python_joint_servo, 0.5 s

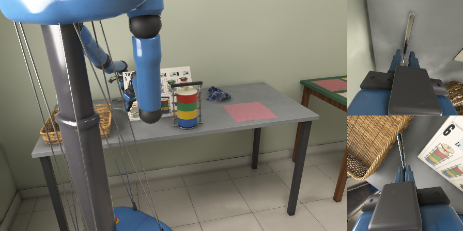R joints -50 1 107 19 -86 -40, 306 161 110, -2 48 -88, 100 4 0, 7. L joints 25 43 34 0 -77 -69, 599 460 31, 0 0 -100, -69 -73 0, 24. Torso joints 742. Base. Camera -709 -886 715, 74 53 -42, 57 -82 -4
right.servo_j([-0.864, 0.011, 1.872, 0.333, -1.508, -0.702])
right.gripper.move(0.007)
left.servo_j([0.440, 0.743, 0.594, -0.001, -1.336, -1.197])
left.gripper.move(0.024)
torso.move(0.742)
base.move(0.000, 0.000, 0.000)

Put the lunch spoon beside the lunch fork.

right.gripper.move(0.000)
left.servo_j([0.444, 0.806, 0.420, -0.001, -1.224, -1.209])
